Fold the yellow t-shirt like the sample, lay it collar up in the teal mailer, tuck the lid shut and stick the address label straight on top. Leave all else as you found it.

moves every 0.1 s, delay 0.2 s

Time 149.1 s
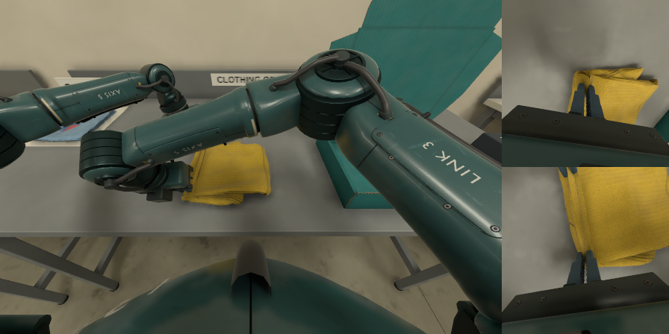C545 R459592320513589543599486500006e523526304 L459593360527596500596473499006e398539300 E500545

R499500499 L499500501
R498500500500500500513 L497500501500500500510
R497499500500500501500 L496500500
R496498501500500502504 L495498500500499502504
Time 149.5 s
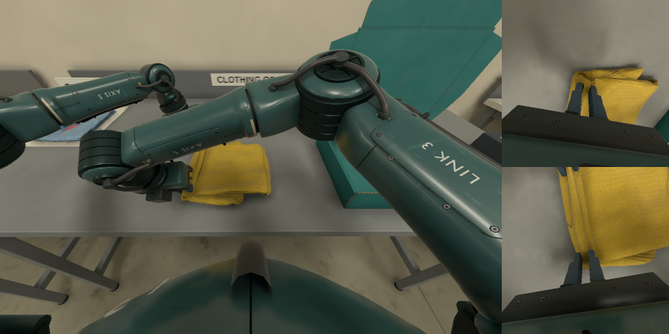C545 R458592320513590542599486500022e523526304 L458593360527596500596473499022e398539300 E500545

R495493501500500503500 L496493500500500503500
R496488500500500504504 L497487500500500505504
R500480500500500506500 L500480499500500507500
R507474500500500507504 L506474500500500509504
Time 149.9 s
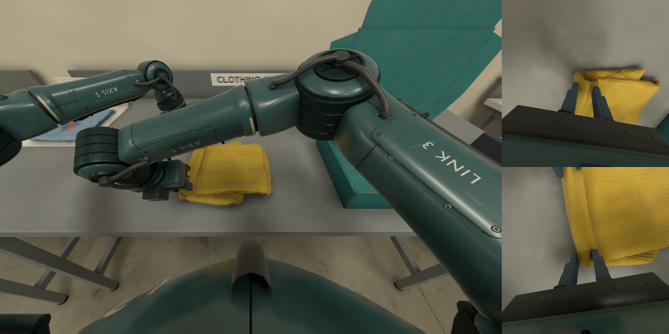C545 R456589320509590542600490500030e524525304 L457590361523597500597477500030e399538300 E500545

R518472501500500506500 L518472501499500509500
R529474502499500505500 L529474502498500509500e536477516
R539481504 L539481503497500509500
R545487506498500501500 L545487504497500508500
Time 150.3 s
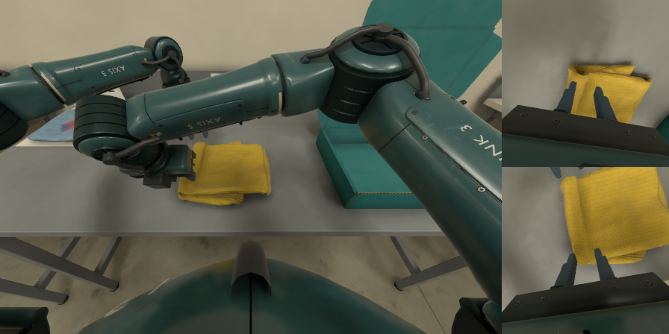C545 R463578321501591542600499500034e535520307 L463579361511599499599489500034e408530305 E500545

R547494506 L548494504497500507500
R547499505499501499503 L547498505498500505503
R543503504499501499500 L543502504498501503500
R537505504498500500500 L537505503
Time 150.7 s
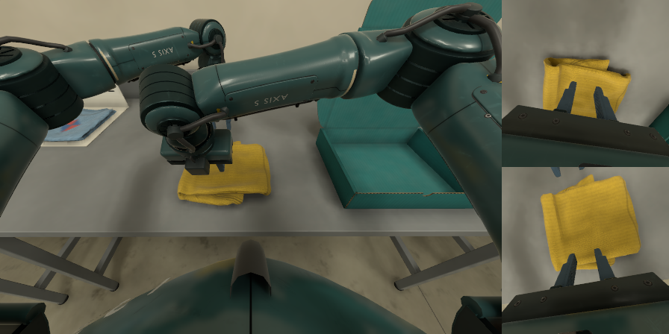C545 R482575322500591541600500500036e555517309 L482576363501600495600499500037e430526311 E500545

R528506504 L529507503499500500500
R520506503499500499500 L521507503
R511504502 L510504502
L503501501
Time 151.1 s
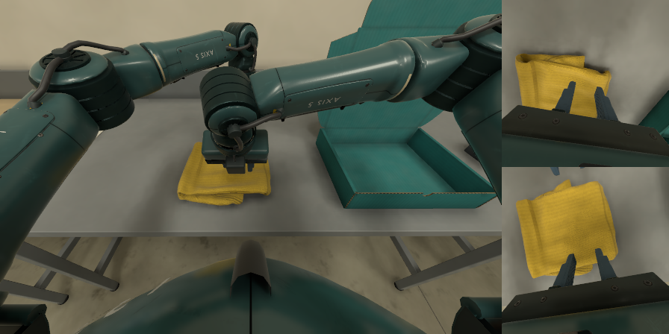C545 R495577324500592539600500500037e568519309 L495578364499600493600500500037e445528312 E500545

hold
hold
R504502499500500501500 L503503499
R508504499 L506506499501500501500
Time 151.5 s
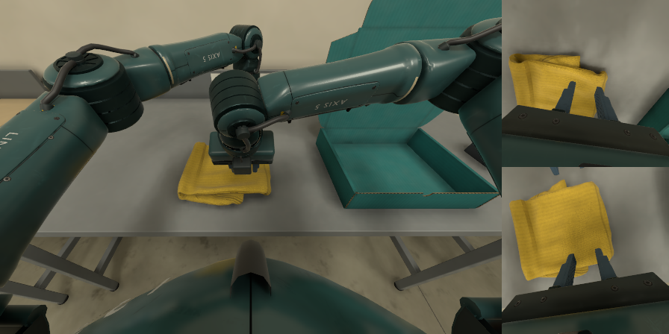C545 R496578324501592539600500500037e569519309 L496578364500600493600500500037e446528312 E500545

R512507498500500502500 L509509498501500502500
R514509498500500502503 L510511497501500502503
R514512498499500503500 L510513497501500502500
R513514498499500503500 L510515497501500503500
